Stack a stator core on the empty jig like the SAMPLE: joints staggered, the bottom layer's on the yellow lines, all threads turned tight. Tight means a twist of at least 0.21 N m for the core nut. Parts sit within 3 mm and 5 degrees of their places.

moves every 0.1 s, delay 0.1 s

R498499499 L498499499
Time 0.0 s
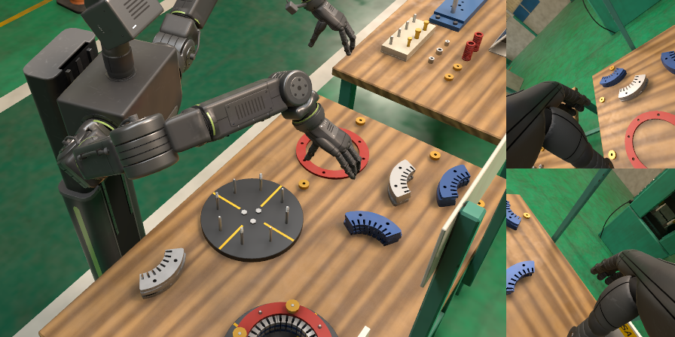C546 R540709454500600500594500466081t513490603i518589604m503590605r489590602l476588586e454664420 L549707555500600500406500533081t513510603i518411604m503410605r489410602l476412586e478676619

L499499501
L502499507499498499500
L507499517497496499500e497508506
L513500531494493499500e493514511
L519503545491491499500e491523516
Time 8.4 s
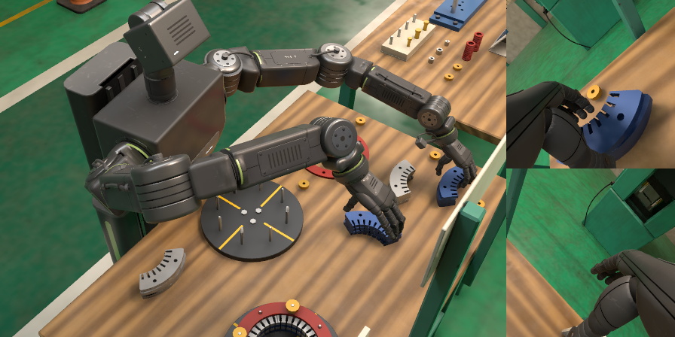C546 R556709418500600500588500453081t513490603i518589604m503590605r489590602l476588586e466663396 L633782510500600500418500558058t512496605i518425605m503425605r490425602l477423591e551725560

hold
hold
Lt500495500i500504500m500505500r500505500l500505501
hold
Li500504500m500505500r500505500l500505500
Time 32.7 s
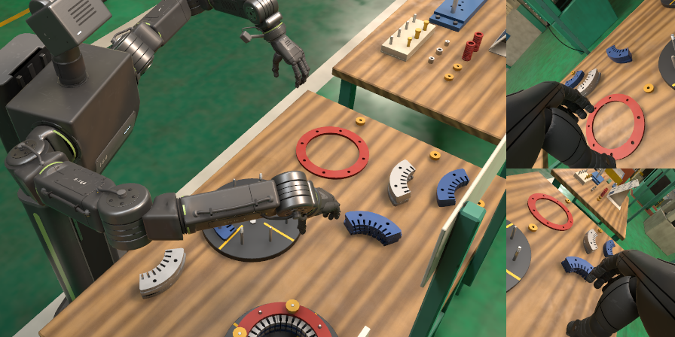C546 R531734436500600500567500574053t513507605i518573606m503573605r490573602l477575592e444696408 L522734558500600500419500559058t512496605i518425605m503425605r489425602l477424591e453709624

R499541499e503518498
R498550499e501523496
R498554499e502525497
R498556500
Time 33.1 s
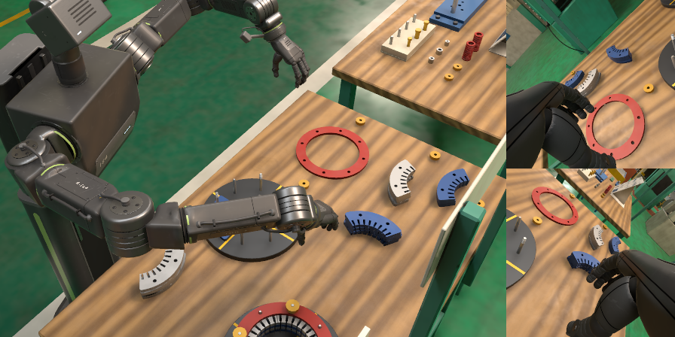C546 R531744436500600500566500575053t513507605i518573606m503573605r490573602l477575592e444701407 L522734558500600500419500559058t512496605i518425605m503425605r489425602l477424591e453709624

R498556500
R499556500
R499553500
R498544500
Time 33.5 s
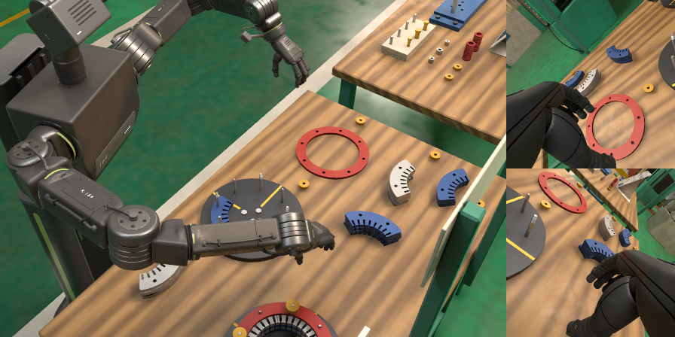C546 R531764436500600500566500575053t513507605i518573606m503573605r490573602l477575592e445710407 L522734558500600500419500559058t512496605i518425605m503425605r489425602l477424591e453709624

R498532499
R498518499
hold
hold
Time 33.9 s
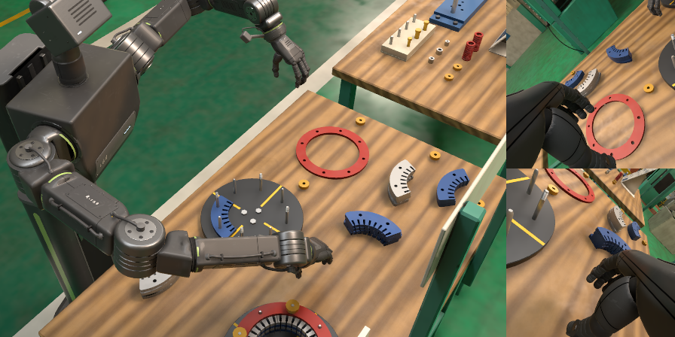C546 R531776436500600500566500575053t513507605i518573606m503573605r490573602l477575592e445717408 L522734558500600500419500559058t512496605i518425605m503425605r489425602l477424591e453709624

hold
hold
B503500504
B512499517
B524498535
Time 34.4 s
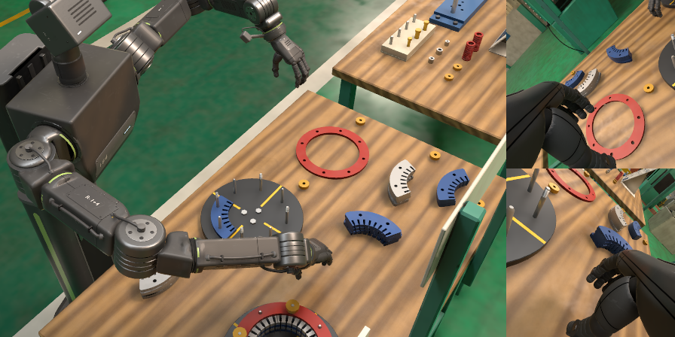C546 R531777436500600500566500575053t513507605i518573606m503573605r490573602l477575592e446718408 L522734558500600500419500559058t512496605i518425605m503425605r489425602l477424591e453709624

B535497552
B543497562
B547497566
B545498564
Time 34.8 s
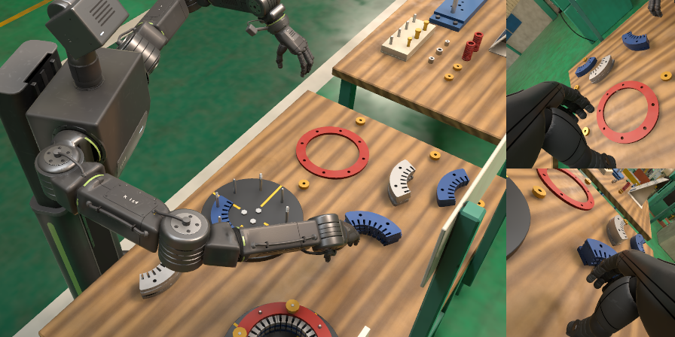C546 R548777448500600500557500582053t513507605i518573606m503573605r490573602l477575592e472718412 L526734569500600500413500550058t512496605i518425605m503425605r489425602l477424591e449708627

B539498557
B529498543
B517498525
R496498498 L496498498
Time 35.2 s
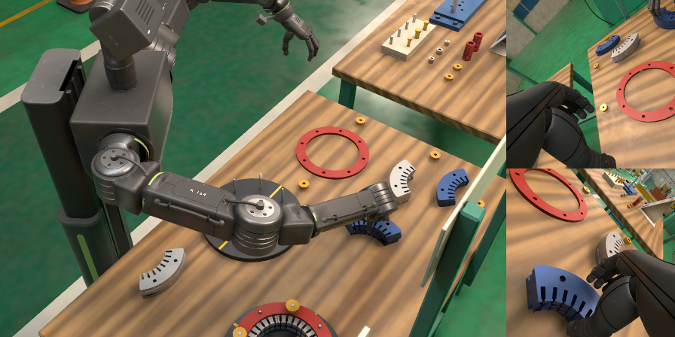C546 R574778472500600500542500591053t513507605i518573606m503573605r490573602l477575592e502717421 L531734586500600500406500534058t512496605i518425605m503425605r489425602l477424591e444709630

hold
hold
hold
hold
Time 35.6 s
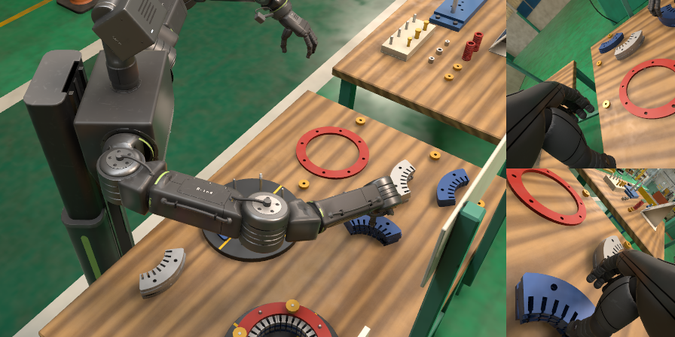C546 R576777476500600500539500592053t513507605i518573606m503573605r490573602l477575592e504717422 L530734589501600500405501531058t512496605i518425605m503425605r489425602l477424591e444709630

hold
hold
hold
R497499498
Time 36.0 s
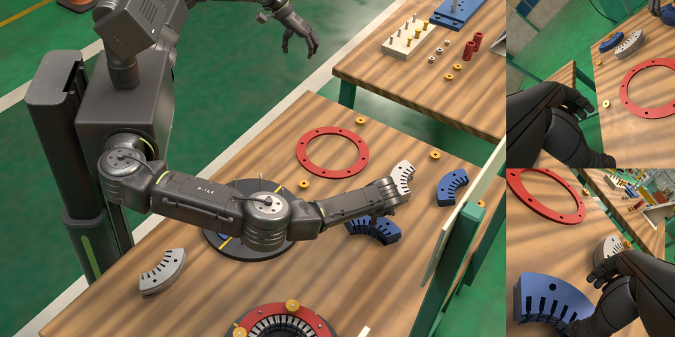C546 R577777476500600500539500592053t513507605i518573606m503573605r490573602l477575592e504718422 L531734589500600500405500531058t512496605i518425605m503425605r489425602l477424591e444709630

R497499497
R497499497500501500500
hold
hold
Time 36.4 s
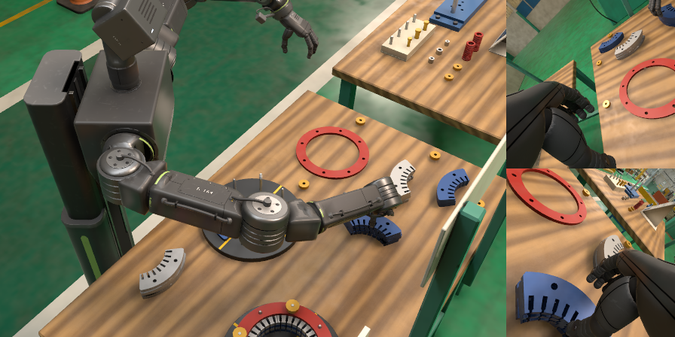C546 R577777475500600500540500592053t513507605i518573606m503573605r490573602l477575592e504718422 L531734589500600500405500531058t512496605i518425605m503425605r489425602l477424591e444709630

hold
hold
R498502500
R497505500
R497510500
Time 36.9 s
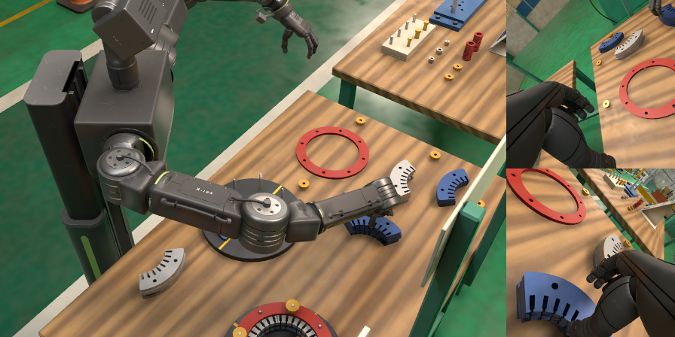C546 R576777475500600500540500592053t513507605i518573606m503573605r490573602l477575592e504717421 L531734589500600500405500531058t512496605i518425605m503425605r489425602l477424591e444709630

R498514500
R498514500
R499512499
hold
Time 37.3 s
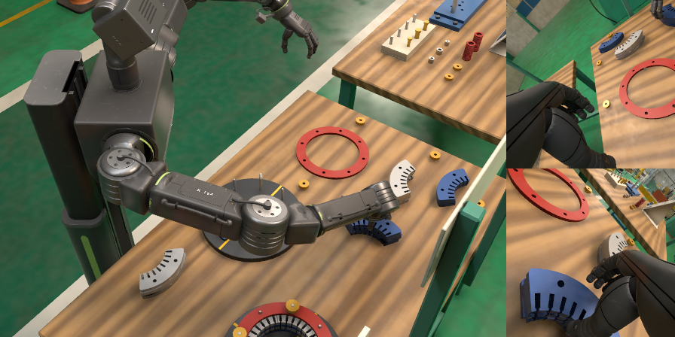C546 R576780475500600500540500592053t513507605i518573606m503573605r490573602l477575592e504720422 L531734589500600500405500531058t512496605i518425605m503425605r489425602l477424591e444709630

hold
R498500499
hold
hold
hold
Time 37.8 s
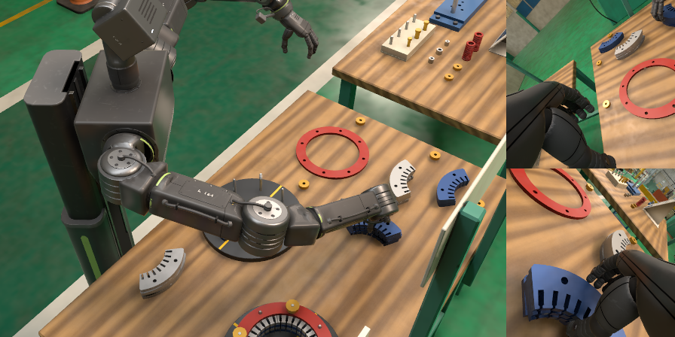C546 R576783475500600500540500592053t513507605i518573606m503573605r490573602l477575592e504721422 L531734589500600500405500531058t512496605i518425605m503425605r489425602l477424591e444709630

Rt500504500i500496500m500495500r500495500l500495500
hold
Ri500496500m500495500r500495500l500496500
Rt500504500i500496500m500495500r500495500l500496500
Ri500495500m500495500r500495500l500496500
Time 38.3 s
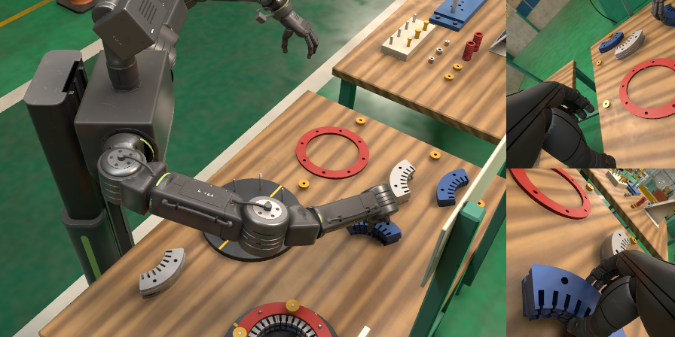C546 R576783475500600500540500592047t513510605i518569606m503569605r490568602l477570592e504721422 L531734589500600500405500531058t512496605i518425605m503425605r489425602l477424591e444709630

Rt500504500i500495500m500499500r500495500l500496500
Ri500498499m500499499r500496500l500496500
Rt501515498i500494499m500496499r500498500
Rt502525494i500489498m500493498r500497499l500498500
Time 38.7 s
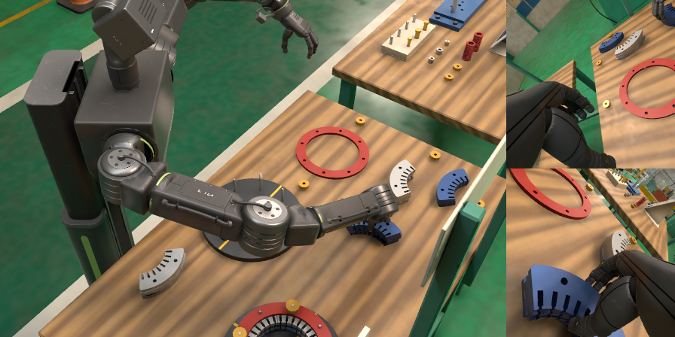C546 R576783475500600500540500592042t513511605i518565605m503566605r489563603l477564592e504721422 L531734589500600500405500531058t512496605i518425605m503425605r489425602l477424591e444709630

Rt502528493i500487498r500496499
R495495500500502500500t501528492i499484497m500490498l500499500
R488488502500505500500l500497500
R475475504500512499500
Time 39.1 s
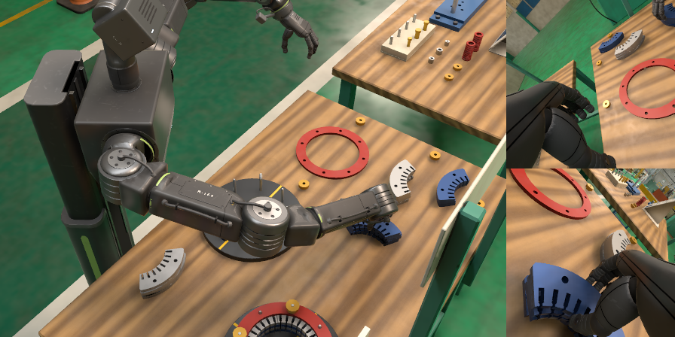C546 R575783475500600500541501591039t514514605i517565605m503565605r489563602l477562592e504721421 L531734589500600500405500531058t512496605i518425605m503425605r489425602l477424591e444709630

R457459507500521499500e484442465
R441452510501529499500e479421469
R431458511501533501500e476418479
R426469511502534502500e477444482
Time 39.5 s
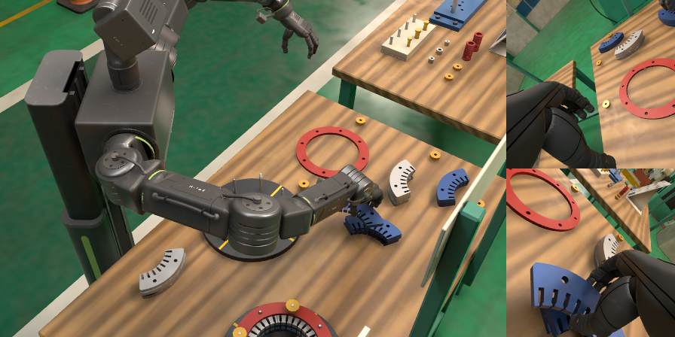C546 R563771478501600499561500579039t514514605i517565605m503565605r489563602l477560592e500705412 L531734589500600500405500531058t512496605i518425605m503425605r489425602l477424591e444709630

R423481512501536502500e482475482
R422490514501538500500e491496488
R425494514501539499500e501502501
R431497513501537498500e509502513
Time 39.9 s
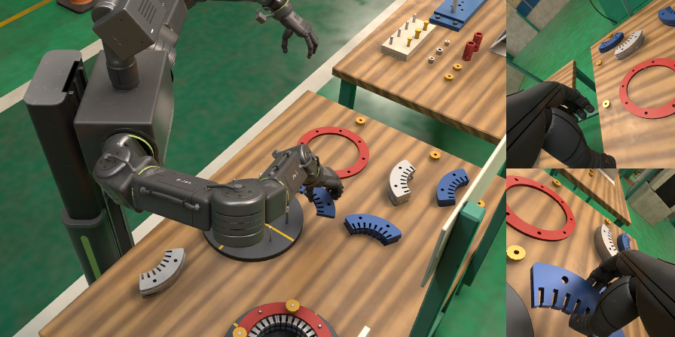C546 R538766482499600499587502549039t514514605i517565605m503565605r489563602l477560592e493692406 L531734589500600500405500531058t512496605i518425605m503425605r489425602l477424591e444709630

R445502511501530498500t499527493i500484497r501496499e514500523
R460508507501521499500e513500523
R478508504500512500500
R489505501
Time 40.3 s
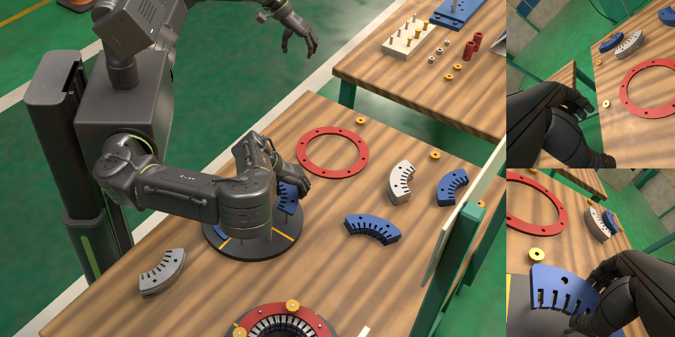C546 R521767486501600501598499519039t513513605i517565605m503565605r489563602l477560592e496692410 L531734589500600500405500531058t512496605i518425605m503425605r489425602l477424591e444709630

hold
hold
hold
hold
R499500499
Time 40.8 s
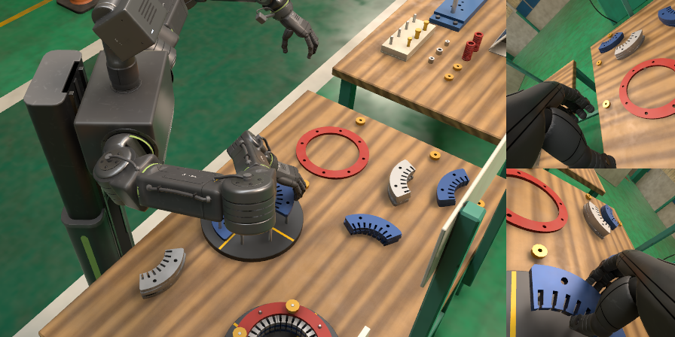C546 R519768486500600500599500516039t513513605i517565605m503565605r490563602l477560592e498693413 L531734589500600500405500531058t512496605i518425605m503425605r489425602l477424591e444709630

R499501500500501500500
R499503500
R499504500
R499505500
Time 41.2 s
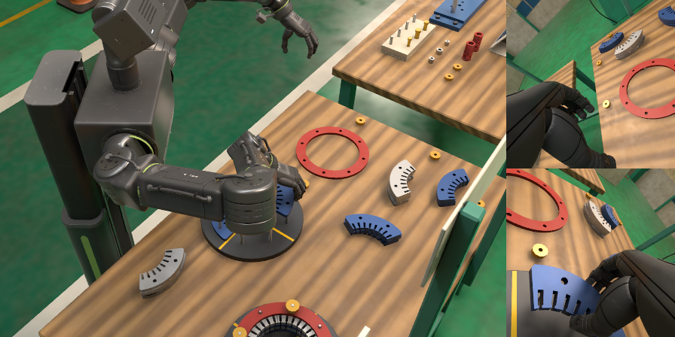C546 R519769486500600500599500515039t513513605i517565605m503565605r490563602l477560592e498693413 L531734589500600500405500531058t512496605i518425605m503425605r489425602l477424591e444709630

R499506499
R499506499
R498506499
R498506499
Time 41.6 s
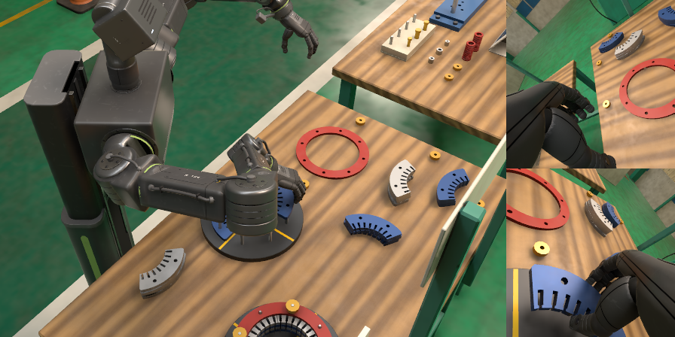C546 R519772487500600500599500515039t513513605i517565605m503565605r490563602l477560592e499695414 L531734589500600500405500531058t512496605i518425605m503425605r489425602l477424591e444709630

R499506499
R499506499
R499506499
R498506499
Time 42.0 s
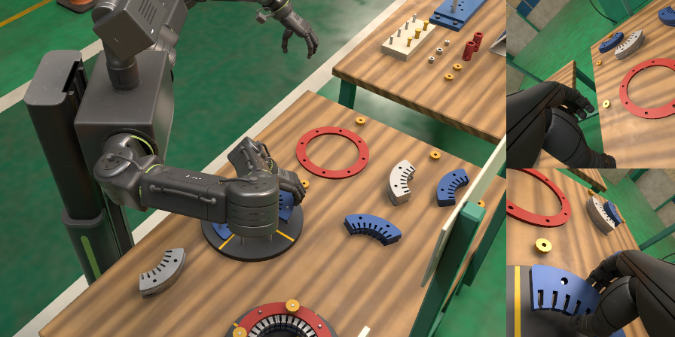C546 R519774487500600500599500515039t513513605i517565605m503565605r490563602l477560592e499697414 L531734589500600500405500531058t512496605i518425605m503425605r489425602l477424591e444709630

R499506499501500500500
R499506499
R499506499
R499506499
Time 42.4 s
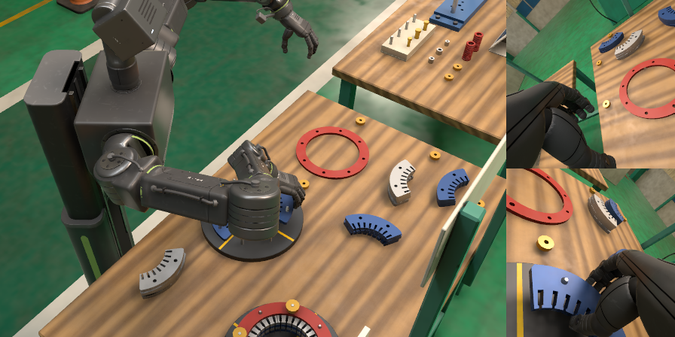C546 R519777487500600501599500515039t513513605i517565605m503565605r490563602l477560592e500699414 L531734589500600500405500531058t512496605i518425605m503425605r489425602l477424591e444709630

R499505500
R499505500
R499506499
R499506499
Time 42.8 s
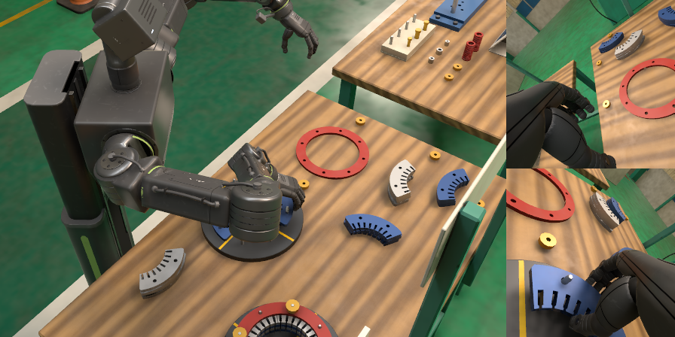C546 R519779487500600501599500515039t512513605i517564605m503564605r490563602l477560592e500701415 L531734589500600500405500531058t512496605i518425605m503425605r489425602l477424591e444709630

R499506499
R499506499e502501505
R499506499e502501505
R499506499e502502504
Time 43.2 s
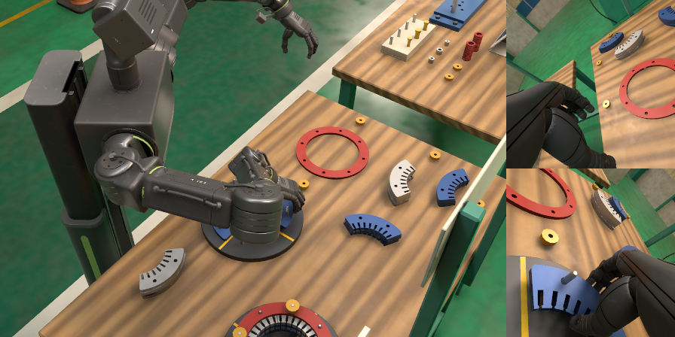C546 R519781487500600501599500515039t512513605i517564605m503564605r490563602l477560592e501702415 L531734589500600500405500531058t512496605i518425605m503425605r489425602l477424591e444709630

R499506499e501506502
R499506499
R499506499
R499505499
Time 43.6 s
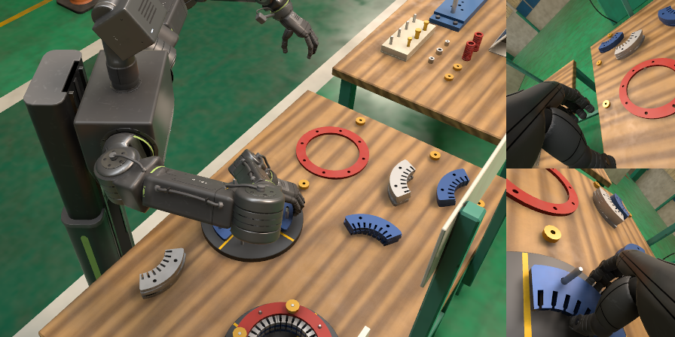C546 R519784487500600501599500515039t512513605i517564605m503564605r490563602l477560592e501704416 L531734589500600500405500531058t512496605i518425605m503425605r489425602l477424591e444709630

R499505499
R498504499
hold
hold
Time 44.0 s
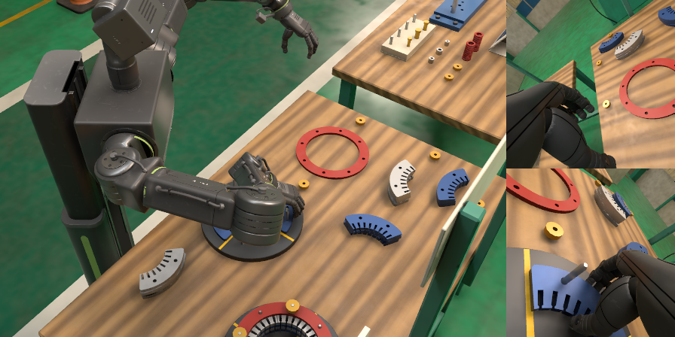C546 R519786487500600501599500515039t512513605i517564605m503564605r490563602l477560592e502705416 L531734589500600500405500531058t512496605i518425605m503425605r489425602l477424591e444709630

R499499500
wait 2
R499499499
hold
R499500499t500515497i500493499m501495499r500498500
Rt499500500i500499500m500499500r500499500
Rt500499500i500501500m500501500r500501500l500501500
Rt500499500i500502500m500502500r500502500l500502500
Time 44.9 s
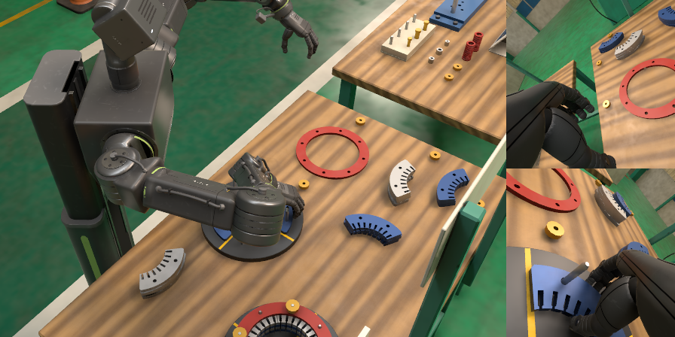C546 R519786487500600501599500515042t512511605i518565605m503565605r489563602l477560592e502706416 L531734589500600500405500531058t512496605i518425605m503425605r489425602l477424591e444709630

Rt500499500i500502500m500503500r500503500l500503500
Rt500498500i500503500m500503500r500503500l500504500
Rt500493499i500508500m500509500r500508500l500512500
Ri500507500m500510500l501510500
Rt500497500m500509500l501506500
Rt500501500i500500499l500503500
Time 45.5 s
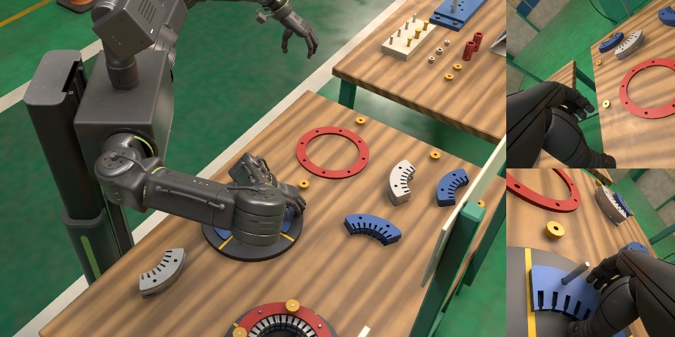C546 R519786487500600501599500515056t512505604i518573605m503573605r489571602l477572592e502706416 L531734589500600500405500531058t512496605i518425605m503425605r489425602l477424591e444709630

Ri500498500
Ri500499500m501501500
R499496499m501500500l500502499
R499490499m501499500
R500478499m500497500
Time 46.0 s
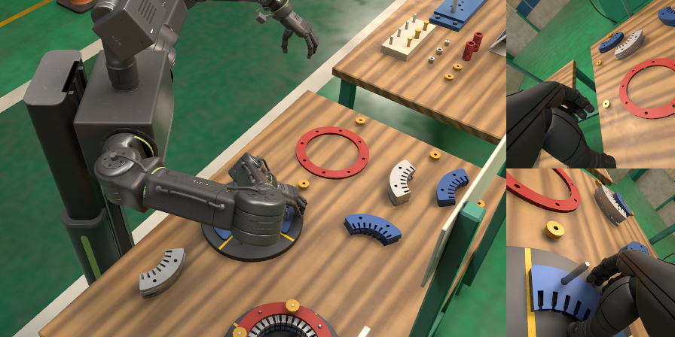C546 R519786487500600501599500515057t512506604i518572605m504577605r489573602l477574592e502706416 L531734589500600500405500531058t512496605i518425605m503425605r489425602l477424591e444709630

R500465499500499500500m499496500l499503499e493474494
R507453498500496500500m499496500e488464490
R516447496500491500500e482460484
R532451492500483500500e478465479 L499499499
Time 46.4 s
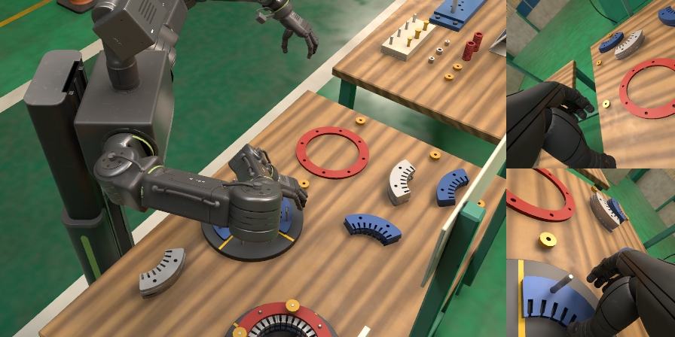C546 R520777487500600501599500517055t512506604i518572605m503574605r489573602l477574592e500699414 L531734589500600500405500531058t512496605i518425605m503425605r489425602l477424591e444709630

R549460489500474500500
R562473487500467500500
R571485485500463500500
R575498484501462499500
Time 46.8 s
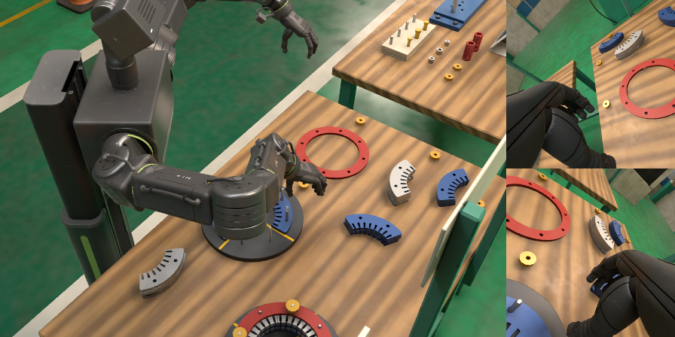C546 R533764484499600500592502540054t512506604i518572605m503572605r489573602l477574592e493689407 L531734589500600500405500531058t512496605i518425605m503425605r489425602l477424591e444709630

R577510485501462498500e515535507
R574523485502464497500e522561511
R570537485501465498500
R559544486501469498500
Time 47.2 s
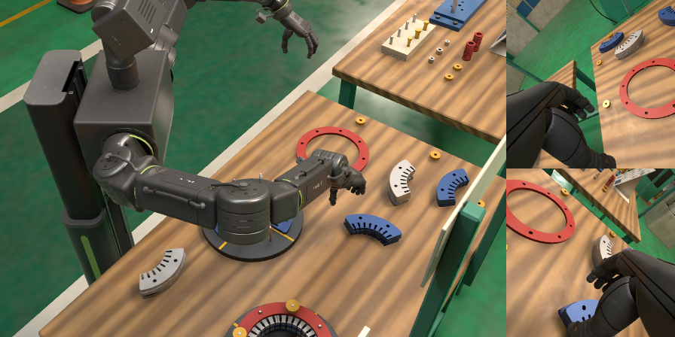C546 R557765479499600499567502574054t512506604i518573605m503572605r489573602l477574592e496697409 L531734589500600500405500531058t512496605i518425605m503425605r489425602l477424591e444709630

R543541490502476499500
R526531494502484499500
R512519497
R503510498500496500500
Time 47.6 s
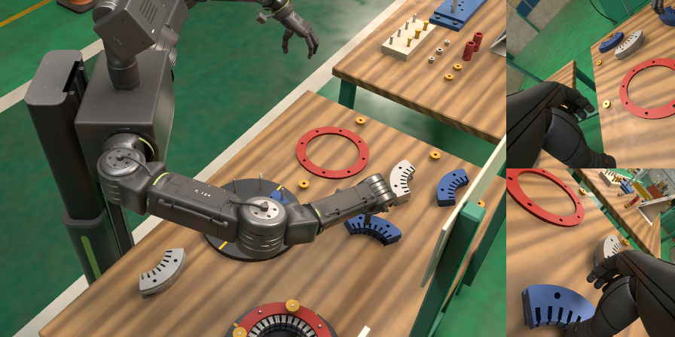C546 R575777476500600500543500590054t512506604i518572605m503572605r489573602l477574592e503717418 L531734589500600500405500531058t512496605i518425605m503425605r489425602l477424591e444709630

hold
hold
hold
hold
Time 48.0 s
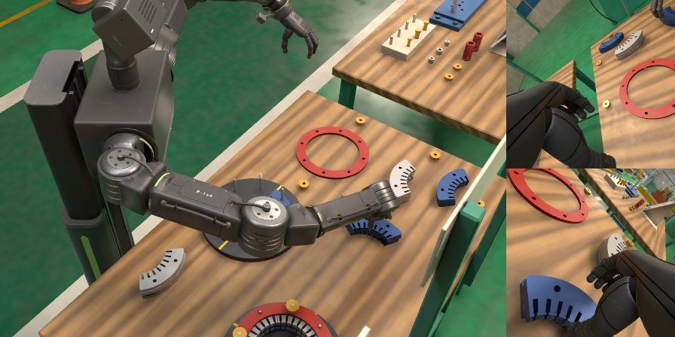C546 R576779475500600500540500592054t512506604i518572605m503572605r489573602l477574592e504720421 L531734589500600500405500531058t512496605i518425605m503425605r489425602l477424591e444709630

hold
R500502500500498500500
R501505500500497500500
R501510500500497500500
R500514499
R499514499
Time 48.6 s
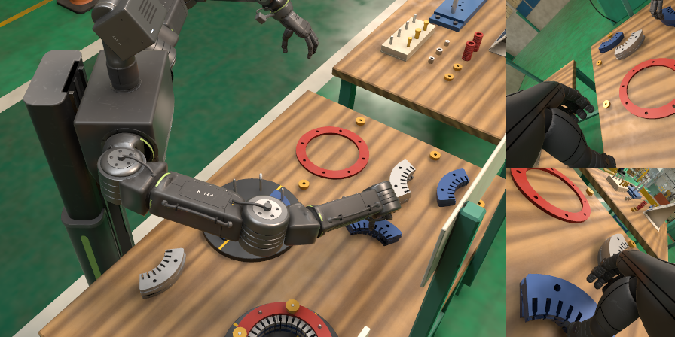C546 R576781476500600500538500593054t512506604i518573605m503572605r489573602l477574592e504721422 L531734589500600500405500531058t512496605i518425605m503425605r489425602l477424591e444709630

R498511499
hold
R499502499
R499500499
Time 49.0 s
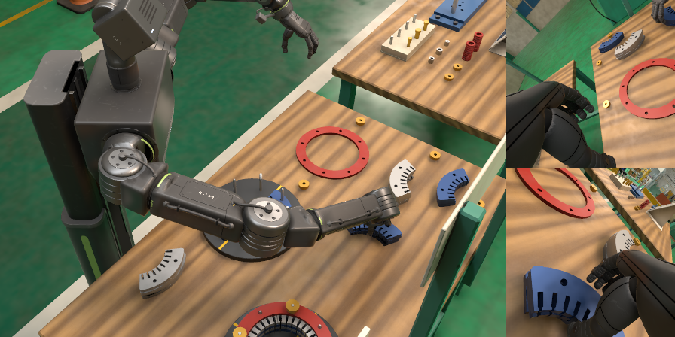C546 R576785476500600500537500593054t512506604i518572605m503572605r489573602l477574592e504724423 L531734589500600500405500531058t512496605i518425605m503425605r489425602l477424591e444709630

hold
hold
Rt501506500i500495500m500495500r500495500l500497500
Rl500497500
Rt500506500i500495500m500495500r500495500l500498499
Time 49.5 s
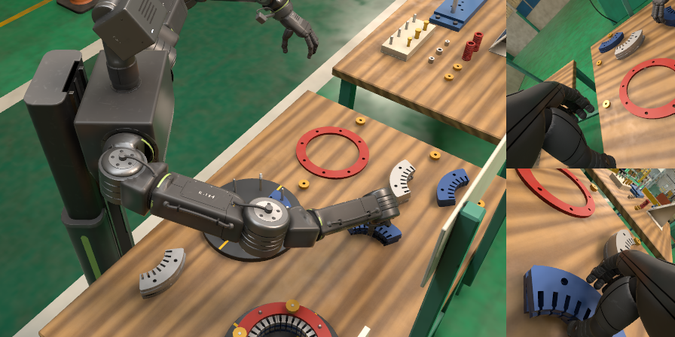C546 R576785476500600500537500593052t512507604i518571605m503571605r489572602l477573592e504724424 L531734589500600500405500531058t512496605i518425605m503425605r489425602l477424591e444709630

Rt500505500i500495500m500495500r500495500
Rt500499500i500495500m500495500r500495500
Rt500501500i500499500m501500500r500495500l499497499
Rt501511499i500496500m500499500l500493500
